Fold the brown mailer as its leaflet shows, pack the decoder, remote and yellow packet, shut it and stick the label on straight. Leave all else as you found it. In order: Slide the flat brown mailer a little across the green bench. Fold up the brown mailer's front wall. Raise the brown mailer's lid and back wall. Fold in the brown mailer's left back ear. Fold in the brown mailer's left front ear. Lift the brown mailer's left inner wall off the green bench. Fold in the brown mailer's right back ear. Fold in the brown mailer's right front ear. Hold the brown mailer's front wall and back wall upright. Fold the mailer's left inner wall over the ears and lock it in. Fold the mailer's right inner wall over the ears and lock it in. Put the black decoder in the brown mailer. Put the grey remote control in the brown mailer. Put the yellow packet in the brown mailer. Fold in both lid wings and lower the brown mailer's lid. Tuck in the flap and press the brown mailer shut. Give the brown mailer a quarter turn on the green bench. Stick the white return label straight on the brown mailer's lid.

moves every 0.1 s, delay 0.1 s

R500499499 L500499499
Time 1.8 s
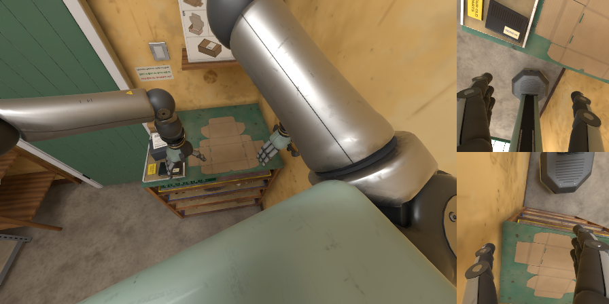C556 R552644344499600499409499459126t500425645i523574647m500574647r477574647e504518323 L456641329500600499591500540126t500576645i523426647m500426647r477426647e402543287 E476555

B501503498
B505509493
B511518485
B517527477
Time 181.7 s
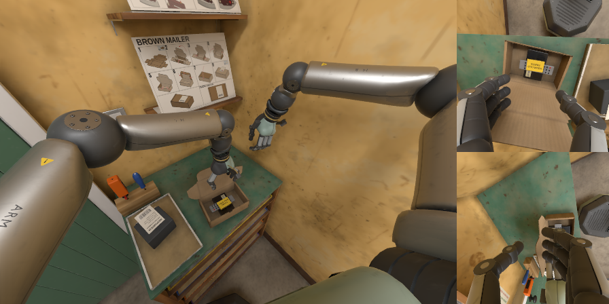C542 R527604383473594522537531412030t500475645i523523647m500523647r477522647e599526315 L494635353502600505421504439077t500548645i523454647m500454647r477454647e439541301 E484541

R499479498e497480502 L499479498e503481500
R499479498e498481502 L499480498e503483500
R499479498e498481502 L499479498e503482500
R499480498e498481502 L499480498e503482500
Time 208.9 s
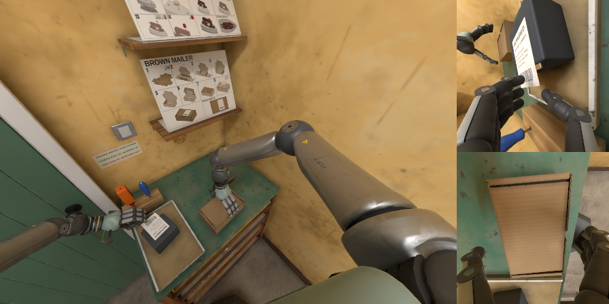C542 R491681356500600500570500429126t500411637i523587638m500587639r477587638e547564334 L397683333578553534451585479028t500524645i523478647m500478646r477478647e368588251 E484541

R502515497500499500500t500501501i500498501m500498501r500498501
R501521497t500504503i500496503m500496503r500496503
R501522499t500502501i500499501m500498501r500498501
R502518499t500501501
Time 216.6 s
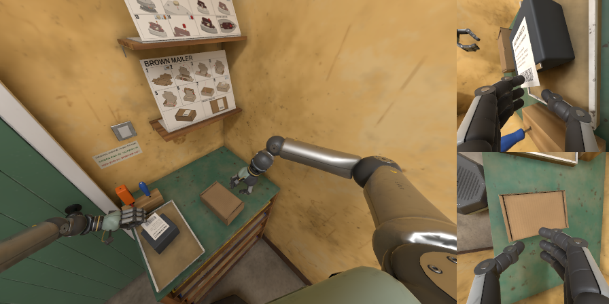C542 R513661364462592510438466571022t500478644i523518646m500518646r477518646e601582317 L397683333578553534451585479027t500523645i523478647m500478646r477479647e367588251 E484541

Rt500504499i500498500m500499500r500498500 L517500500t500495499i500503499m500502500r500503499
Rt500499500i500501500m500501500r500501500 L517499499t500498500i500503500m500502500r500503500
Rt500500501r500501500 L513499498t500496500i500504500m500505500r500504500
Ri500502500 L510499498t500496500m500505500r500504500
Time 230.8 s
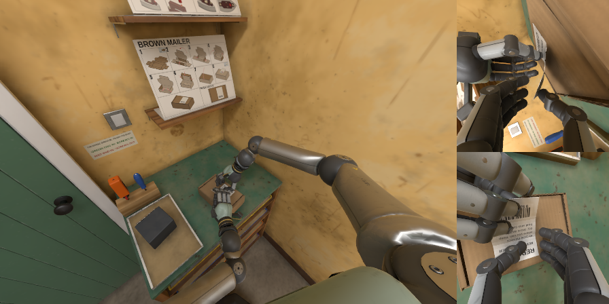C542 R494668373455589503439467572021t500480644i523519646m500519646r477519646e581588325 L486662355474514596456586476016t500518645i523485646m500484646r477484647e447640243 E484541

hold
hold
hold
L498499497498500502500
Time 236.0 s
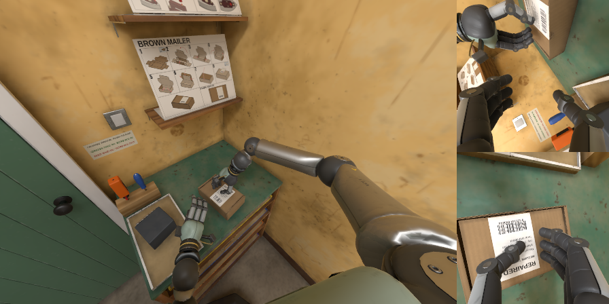C542 R492666365456590503439467572023t500479645i523519646m500519646r477519646e583589324 L463650331490518598447582480069t500544645i523458647m500458647r477457647e408637222 E484541

R509507491
R502512497
R499510500
R499507500
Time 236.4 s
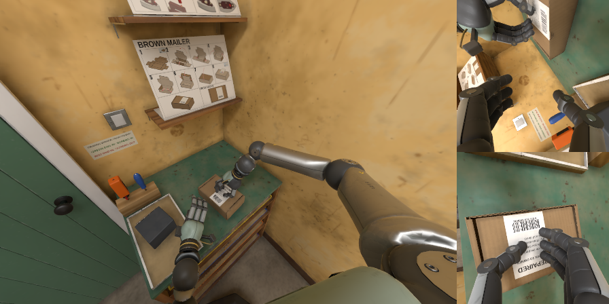C542 R493669364455589502439468572019t500482644i523519646m500519646r477519646e585590323 L463650331490518598447582480069t500544645i523458647m500458647r477457647e407638223 E484541

R499500501t500496501
R498494500t500495502
R493493494t500495502
R488494486t500498501
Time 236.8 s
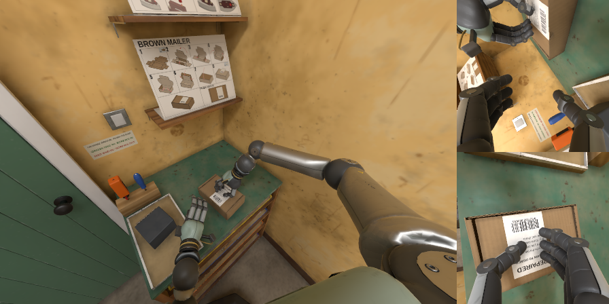C542 R491667362456590502439468572023t500479645i523519646m500519646r477519646e585589322 L463650331490518598447582480069t500544645i523458647m500458647r477457647e408637221 E484541

R485497481
R486499483t500501499e493501502
R491506490
R496512497
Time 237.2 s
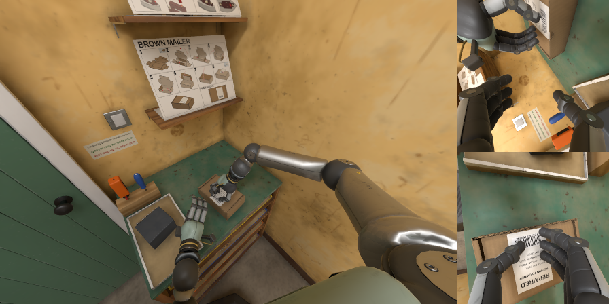C542 R487668357456590503439467572022t500479645i523519646m500519646r477519646e583591323 L463650331490518598447582480069t500544645i523458647m500458647r477457647e408637222 E484541

R500511498
R501505499t500498501
R501498500
R499492502t500495503
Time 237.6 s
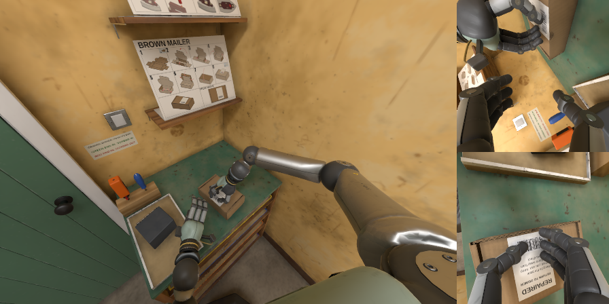C542 R487669357456590502439468572020t500481644i523519646m500519646r477519646e583591323 L463650331490518598447582480069t500544645i523458647m500458647r477457647e408637222 E484541

R493492506
R487494510t500499501
R484497513
R485499513
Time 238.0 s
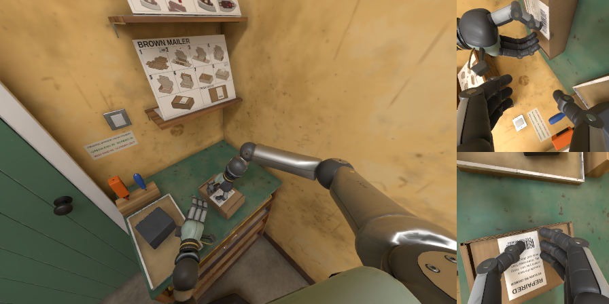C542 R481667362455589502439468572023t500479645i523519646m500519646r477519646e578590325 L463650331490518598447582480069t500544645i523458647m500458647r477457647e408637222 E484541

R491506507
R497512502
R500509499
R501507499
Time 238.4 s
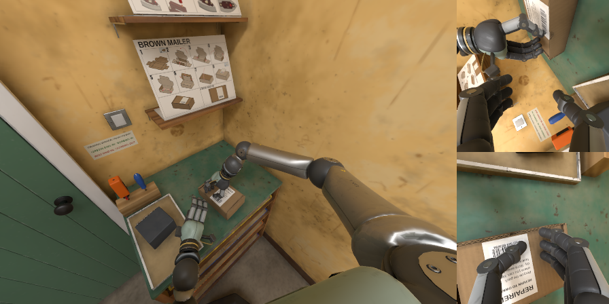C542 R480669364455589502439468572020t500482644i523519646m500519646r477519646e574591326 L463650331490518598447582480069t500544645i523458647m500458647r477457647e408638222 E484541

Rt500497501
hold
Rt500495501
Rt500495502
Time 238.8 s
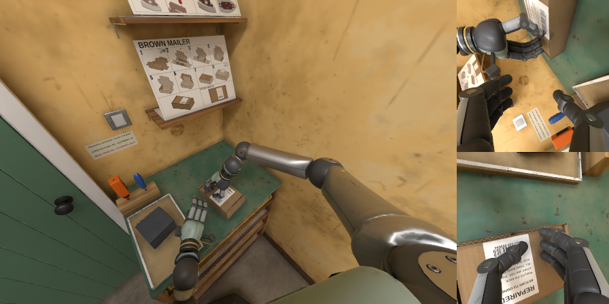C542 R480669364455590502439468572019t500482643i523519646m500519646r477519646e574591326 L463650331490518598447582480069t500544645i523458647m500458647r477457647e408637223 E484541

R500505500t500494502
R500499500t500494503
R501491499t500491503i500503500m500502500r500503500
R505480495t500487502i500506500m500506500r500506500
R511471489t500489500i500509500m500509500r500509500
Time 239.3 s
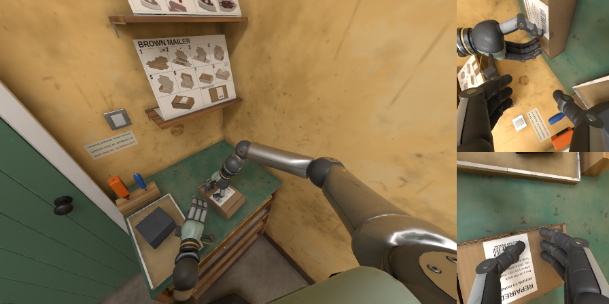C542 R481663362456590502439468572032t500473646i523522646m500522646r477522647e576590325 L463650331490518598447582480069t500544645i523458647m500458647r477457647e408637221 E484541

R521471479t500491499i500511500m500511500r500511500e527487497
R530475471t500492499i500512500m500512500r500512500
R533477469t500492499i500511500m500511500r500511500
R533477469
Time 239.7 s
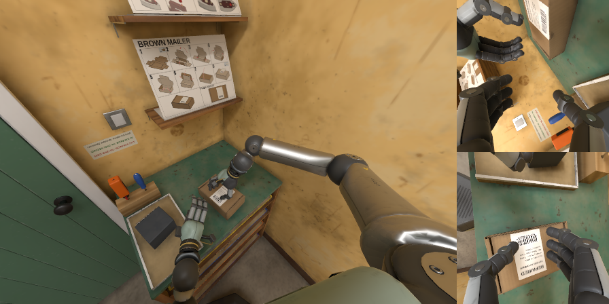C542 R492653352455589503439467572052t500464645i523534646m500534646r477534647e591585322 L463649331491518598447582480069t500544645i523458647m500458647r477457647e408637222 E484541

R532478469t500496500
R531479469
R525482474
R517487482
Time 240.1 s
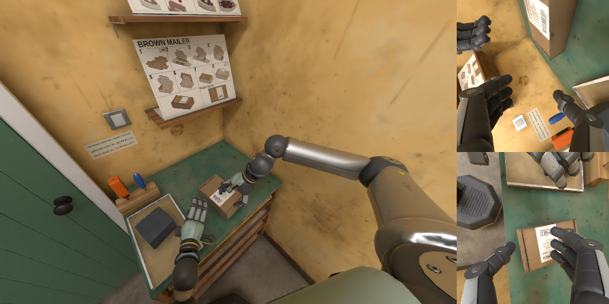C542 R505644339455589503439467572059t500461645i523538646m500538646r477537647e605580315 L463650331490518598447582480069t500544645i523458647m500458647r477457647e407637222 E484541

R509493491499500499500
hold
hold
hold
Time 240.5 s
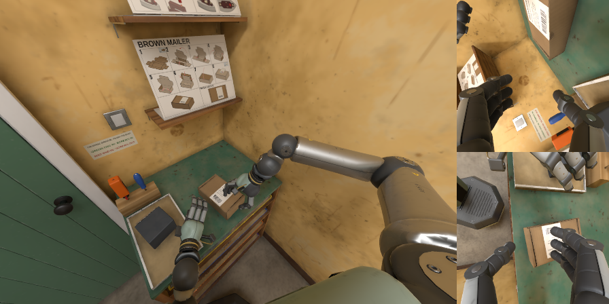C542 R507643338456590502439468572059t500461645i523538646m500538646r477537647e607579313 L463650331490518598447582480069t500544645i523458647m500458647r477457647e408637222 E484541

hold
hold
R499499498
hold
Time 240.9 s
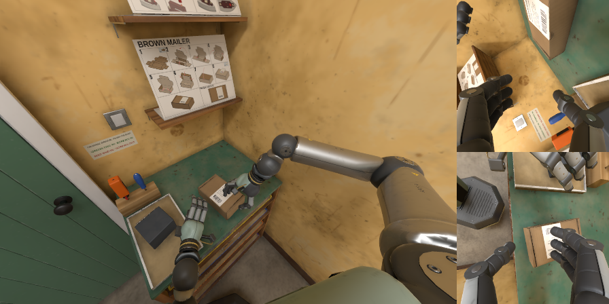C542 R507643338456590502439468572059t500461645i523538646m500538646r477537647e607579314 L463650331490518598447582480069t500544645i523458647m500458647r477457647e407637222 E484541

R498499499
R499499499
hold
hold
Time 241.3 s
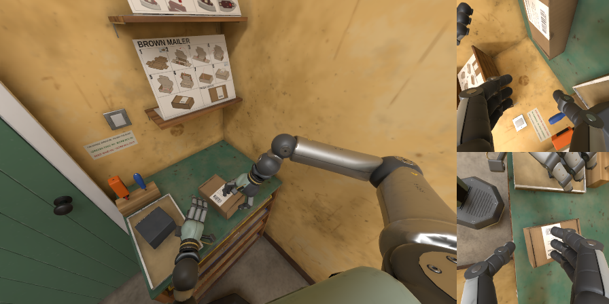C542 R507643338456590502439468572059t500461645i523538646m500538646r477537647e607579314 L463650331490518598447582480069t500544645i523458647m500458647r477457647e408637222 E484541

hold
hold
hold
hold
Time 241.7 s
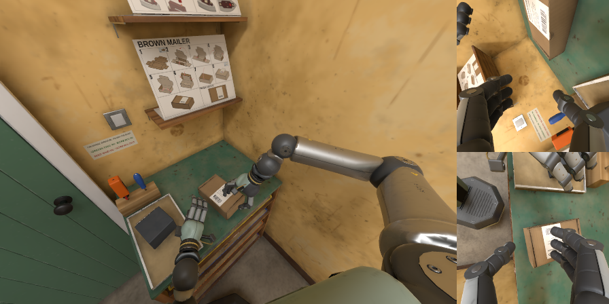C542 R507643338456590502439468572059t500461645i523538646m500538646r477537647e607579314 L463650331490518598447582480069t500544645i523458647m500458647r477457647e408637222 E484541

hold
hold
hold
hold
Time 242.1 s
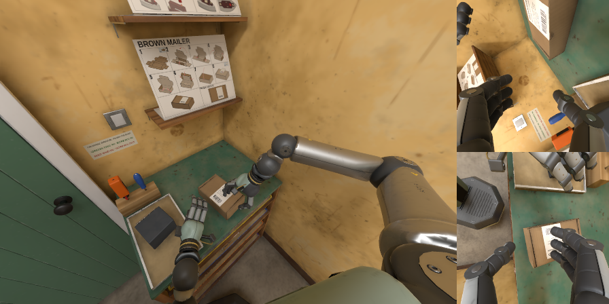C542 R507643338456590502439468572059t500461645i523538646m500538646r477537647e607579314 L463650331490518598447582480069t500544645i523458647m500458647r477457647e408637222 E484541

done
